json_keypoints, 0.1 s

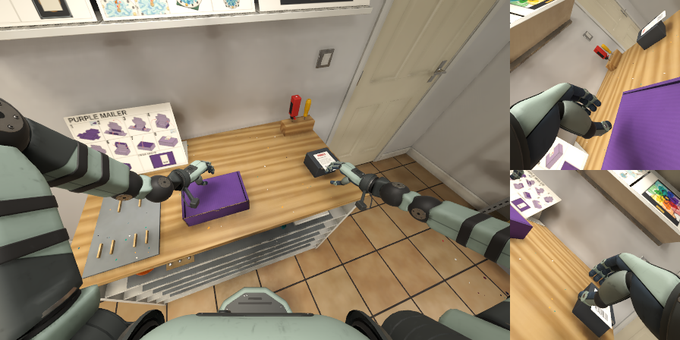R 531 -287 1005, 39 39 -83, 76 37 53, 31, tips 13 17 105, 17 61 105, 3 61 105, -11 62 103. L 513 170 1024, 34 -16 -93, -84 40 -38, 31, tips 13 -18 104, 18 -61 105, 4 -61 105, -11 -61 102. Base. Head 0 50. Camera 131 -1 1522, 64 0 -77, 0 -100 0
{"right": {"points": [483.5, -333.7, 1104.7, 511.2, -296.0, 991.2, 550.0, -277.1, 1018.4], "thumb": [12.6, 17.2, 104.9], "index": [17.5, 60.8, 105.5], "middle": [3.3, 60.7, 105.2], "ring": [-10.5, 61.8, 102.6]}, "left": {"points": [472.0, 189.7, 1135.1, 491.5, 180.5, 1014.4, 533.8, 160.4, 1033.4], "thumb": [12.7, -17.5, 104.4], "index": [17.6, -60.7, 105.2], "middle": [3.6, -60.7, 105.4], "ring": [-10.7, -61.4, 102.5]}, "base": [0.0, 0.0, 0.000], "head": [0.002, 0.874]}

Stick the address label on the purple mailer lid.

{"right": {"points": [515.2, -377.0, 1086.6, 547.6, -329.6, 978.2, 585.2, -313.2, 1008.7], "thumb": [12.7, 17.2, 104.9], "index": [17.4, 59.8, 105.5], "middle": [3.3, 60.9, 105.3], "ring": [-10.5, 61.7, 102.6]}, "left": {"points": [471.9, 189.6, 1135.2, 491.2, 180.4, 1014.4, 533.8, 160.2, 1033.5], "thumb": [12.8, -17.3, 104.5], "index": [17.6, -59.9, 105.3], "middle": [3.6, -60.9, 105.4], "ring": [-10.7, -61.3, 102.5]}, "head": [0.005, 0.873]}
